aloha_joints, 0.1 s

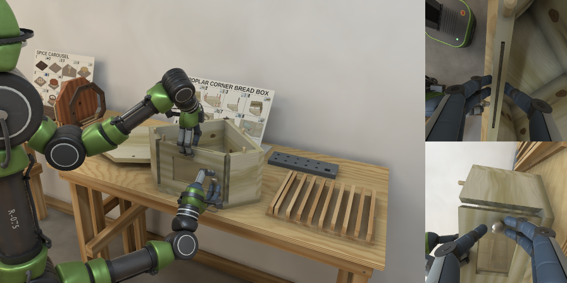R joints 13 -8 94 143 -56 33, 609 -220 99, 96 27 -1, 5 -23 -97, 29, tips 0 -24 145, 12 22 146, -12 22 146. L joints -37 44 81 -31 -97 -138, 620 -117 165, 0 0 -100, 96 28 0, 13, tips 0 17 145, 12 -13 146, -12 -13 146. Torso joints 603. Base. Camera -91 -815 654, 69 59 -42, 66 -75 2
[-0.649, 0.759, 1.411, -0.548, -1.686, -2.409, 0.11, 0.000, 0.017, 0.145, 0.012, -0.013, 0.146, -0.012, -0.013, 0.146, 0.231, -0.139, 1.638, 2.490, -0.979, 0.578, 0.23, 0.000, -0.024, 0.145, 0.012, 0.022, 0.146, -0.012, 0.022, 0.146, 0.603, 0.000, 0.000, 0.000]

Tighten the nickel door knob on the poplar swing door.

[-0.649, 0.760, 1.412, -0.548, -1.688, -2.410, 0.00, 0.000, 0.002, 0.139, 0.012, 0.001, 0.140, -0.012, -0.001, 0.140, 0.330, -0.090, 1.658, 2.007, -1.223, 0.399, 0.23, 0.000, -0.024, 0.145, 0.012, 0.022, 0.146, -0.012, 0.023, 0.146, 0.603, 0.000, 0.000, 0.000]
